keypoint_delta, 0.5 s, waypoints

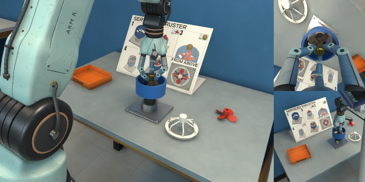R 64 371 747, 1 100 1, -85 0 52, 19, tips 0 -17 146, 18 8 146, -14 8 146. Base. Camera 521, 1 51 86, 100 -2 0

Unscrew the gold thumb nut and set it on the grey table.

R498500499487500530511500468t500508497i486491493m512500496 B500500500
